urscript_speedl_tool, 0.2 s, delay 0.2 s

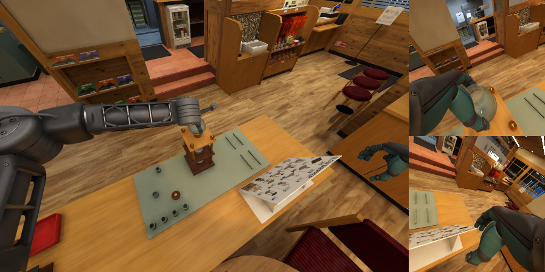R 529 403 192, 0 100 0, 32 0 95, 62, tips 15 8 125, 23 85 126, 6 85 126, -10 41 66. L -36 455 424, 24 96 12, 47 -1 -88, 74, tips 15 -2 125, 23 -91 126, 6 -91 125, -10 -43 56. Head 13 52. Camera 814, 0 78 62, 100 0 0

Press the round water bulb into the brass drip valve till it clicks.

speedl(in_tool([0.000, 0.000, 0.000, 0.00, 0.00, 0.00]), a=5) # right
rq_move(91) # right
set_thumb([0.000, 0.000, 0.000]) # right
set_index([0.000, 0.000, 0.000]) # right
set_middle([0.000, 0.000, 0.000]) # right
set_ring([0.000, 0.000, 0.000]) # right
speedl(in_tool([-0.003, 0.000, 0.012, 0.00, 0.00, 0.00]), a=5) # left
rq_move(99) # left
set_thumb([0.007, -0.072, -0.030]) # left
set_index([-0.003, 0.037, -0.005]) # left
set_middle([-0.002, 0.037, -0.012]) # left
set_ring([0.000, 0.000, 0.000]) # left
set_head([0.00, 0.00])
